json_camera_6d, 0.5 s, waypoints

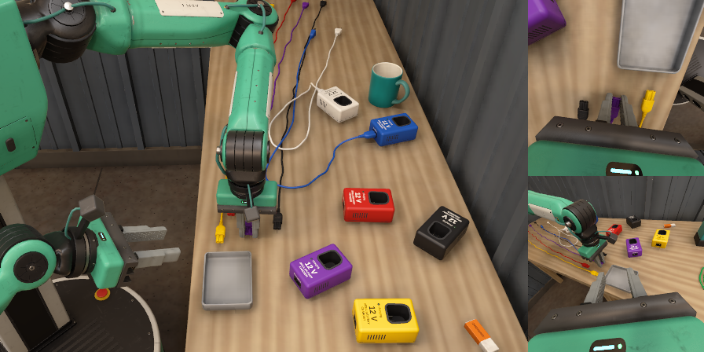R -154 105 797, 75 1 66, 54 57 -62, 40. L -31 110 1039, 1 74 68, -100 -3 5, 15. Camera 795, 0 -74 -68
{"right": {"position": [-0.154, 0.105, 0.797], "rotation": [0.383, -0.820, -0.425, 0.535, 0.572, -0.621], "gripper": 0.040}, "left": {"position": [-0.031, 0.110, 1.039], "rotation": [-0.056, 0.676, -0.735, -0.998, -0.032, 0.047], "gripper": 0.015}}

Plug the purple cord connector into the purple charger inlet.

{"right": {"position": [-0.154, 0.106, 0.797], "rotation": [0.383, -0.820, -0.426, 0.535, 0.573, -0.621], "gripper": 0.040}, "left": {"position": [-0.030, 0.102, 1.032], "rotation": [-0.056, 0.676, -0.734, -0.998, -0.031, 0.048], "gripper": 0.000}}
